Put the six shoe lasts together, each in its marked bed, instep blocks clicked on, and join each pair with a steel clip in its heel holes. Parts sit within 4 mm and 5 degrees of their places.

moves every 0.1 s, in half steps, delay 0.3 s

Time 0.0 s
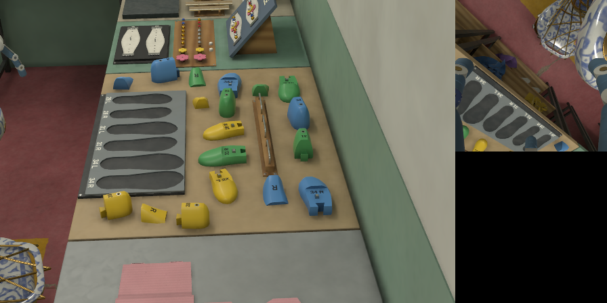C534 R358701619500600501470499595142t500418647i571541647m429541647e283626644

hold
B502501499
B508502495
B516504490
B524506485
B531508481
B538510477
B544511474
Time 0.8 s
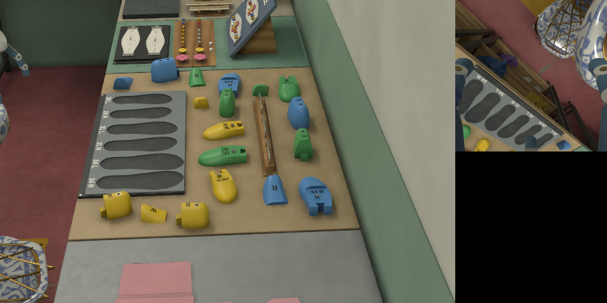C534 R361701619500600501472499596142t500418647i571541647m429541647e286626646

B548512471
B549512470
B551513469
B552513469
B550512470
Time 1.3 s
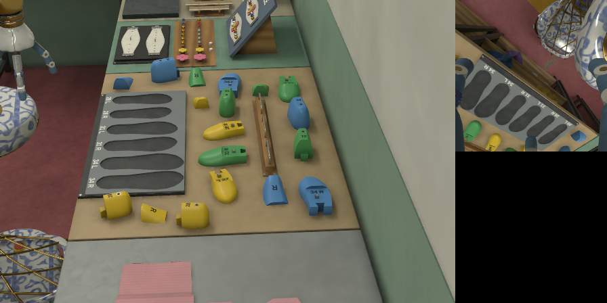C534 R377701624500600501481499598142t500418647i571541647m429541647e303626657

B548512471
B542511474
B537510477
B531508481
B525506485
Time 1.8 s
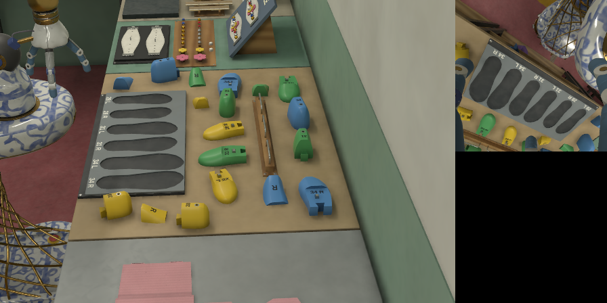C534 R397701628500600501491499600142t500418647i571541647m429541647e327626668

B516504490
B508502495
hold
hold
hold
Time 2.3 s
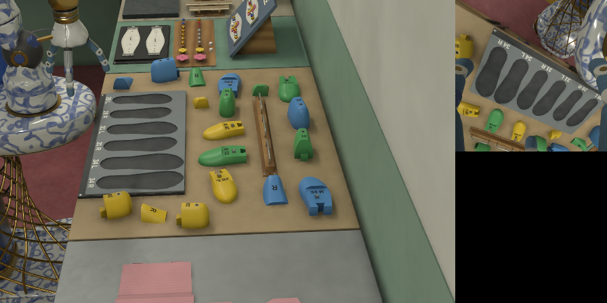C534 R407701629500600501497499600142t500418647i571541647m429541647e341626674

R516492495500504500500t500501500i499500500m501500500
R535484488498510499500t500507500i494497500m506497500
R566486477496518499500t500512500i490494500m510494500
R591490470496526499500t500511500i491494500m509494500
R608496465494534498500t500509499i491495499m509495499
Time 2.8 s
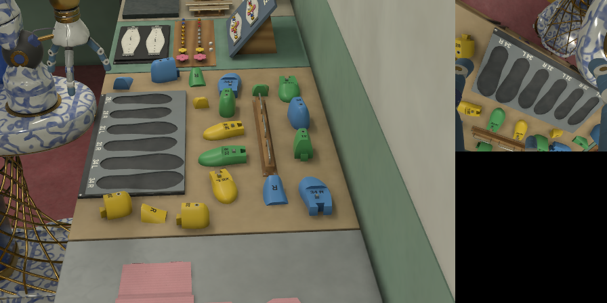C534 R409699628500600501499499600142t500419647i570541647m430541647e343626674

R615500461493540496500t500506500i491495500m509495500
R620502460492544493500t500505500i490495500m509495500
R622502459492546493500t500505500i490494500m510494500
R620502460492548491500t500507500i490494500m510494500
R620502458493552489500t500508500i490494500m510494500
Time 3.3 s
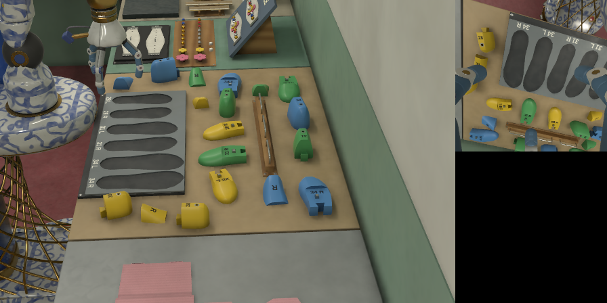C534 R434697619501600497527503596112t500434647i555532647m445532647e371625675

R620502460493552489500t500508500i496498500m504498500
R622502459493554489500t500508500i496498500m504498500
R620504460494554487500t500508500
R620508460492554487500t500501500i493496499m507496499
R615526461492554485500t500519497i473484492m528484492
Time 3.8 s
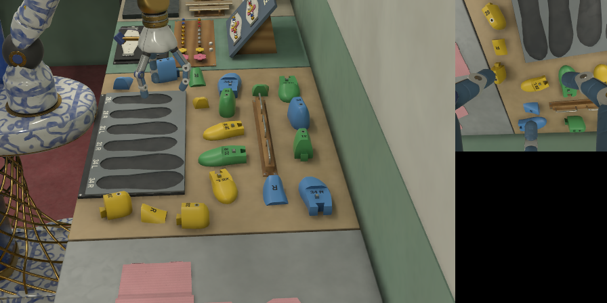C534 R465697608503599489566506574087t500445647i543525647m457525647e403635672

R606550462494554486500t500503500i501500500m499500500
R581580471495552484500i507504501m493504501
R555602480495548484500e539554504
R530614491495546484500
R512622495495546484500
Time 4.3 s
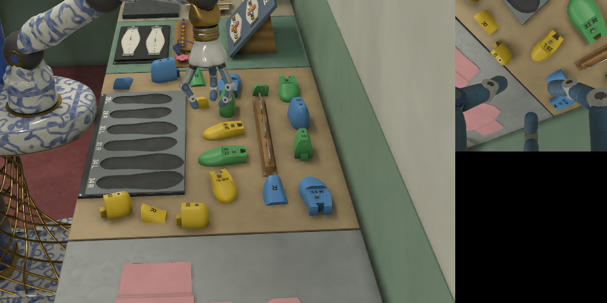C534 R494705598505598481594502535059t500458646i530517645m470517645e426660658

R501624498496542486500
R498622499496538486500
R498616499497530489500
R497606501499524491500e521536521
R497578501
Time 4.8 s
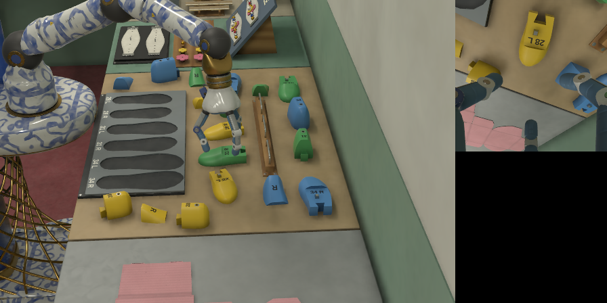C534 R500735596508597475599491495078t500453647i540523646m460523646e434669664

R498552499499504497500
R498526499
hold
hold
hold
